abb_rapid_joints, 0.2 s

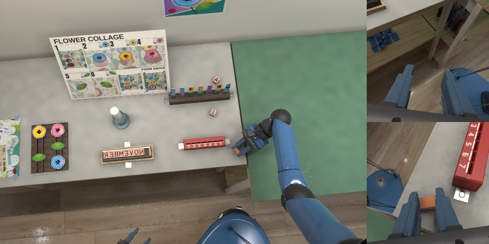R joints 51 17 56 38 -101 54, 398 -396 29, 21 70 -68, 95 -30 -1, 25. L joints 5 6 86 47 -94 88, 477 89 114, 1 -73 -68, -100 -2 0, 44. Torso joints 845. Base. Camera 428 -84 1383, 15 -19 -97, -77 -63 0
T_ROB_R: MoveAbsJ [51.2,16.5,56.3,37.9,-100.8,54.1], vmax, fine, tool0;
T_ROB_R: g_MoveTo 24.9;
T_ROB_L: MoveAbsJ [5.3,6.3,85.7,47.1,-94.5,88.4], vmax, fine, tool0;
T_ROB_L: g_MoveTo 43.8;
Set_torso [845.0];
Set_base [0.0,0.0,0.0];

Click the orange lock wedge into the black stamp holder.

T_ROB_R: MoveAbsJ [51.2,15.3,60.1,38.1,-102.7,56.0], vmax, fine, tool0;
T_ROB_R: g_MoveTo 13.8;
Set_base [-0.1,0.0,0.0];
